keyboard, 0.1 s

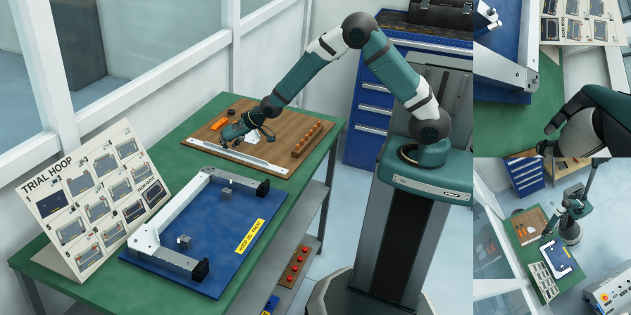R -18 827 1327, -12 86 49, -97 0 -24, 3, tips 15 33 124, 16 60 126, 6 43 74. Base. Camera 1746, 0 55 83, 100 -1 0

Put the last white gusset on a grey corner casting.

B -6 0 0.0
